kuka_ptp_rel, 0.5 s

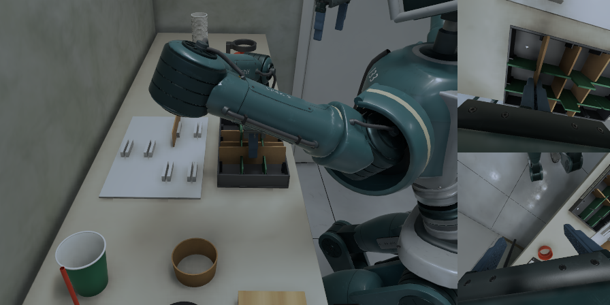R joints 146 48 -114 109 -51 97 -124, 359 -210 252, 0 0 -100, 0 100 0, 110. L joints 128 46 -124 132 -72 70 116, 320 166 59, -2 -2 -100, 65 -76 0, 2. Torso joints 262. Base. Camera -107 754 573, 53 -62 -58, -76 -66 1

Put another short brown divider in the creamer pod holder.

R: PTP_REL {A1 -0.08, A2 0.00, A3 -0.04, A4 0.01, A5 -0.06, A6 -0.07, A7 -0.02}
L: PTP_REL {A1 -2.13, A2 -2.16, A3 -3.08, A4 0.98, A5 -5.45, A6 -3.58, A7 3.38}
L: GRIP(0.3)
